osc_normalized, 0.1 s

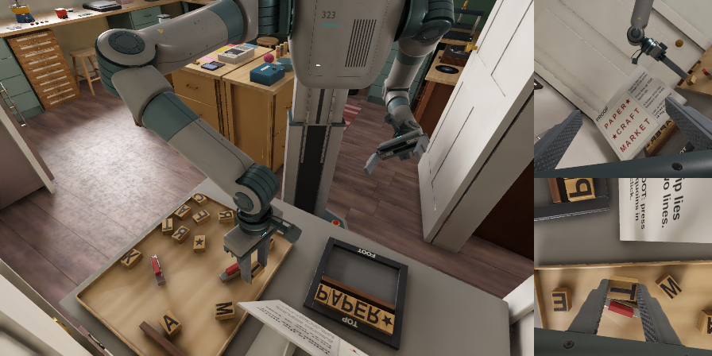R 611 -241 931, 0 -1 -100, 74 -67 1, 44. L 360 128 1059, 83 -54 15, -32 -67 -67, 128. Base. Camera 968 -223 1530, -75 1 -66, 0 100 2

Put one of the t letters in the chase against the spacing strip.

[-0.001, 0.175, -0.002, -0.001, 0.002, 0.042, 0.47, 0.000, 0.000, 0.000, 0.000, 0.000, 0.000, -1.00, 0.000, 0.000, 0.000]
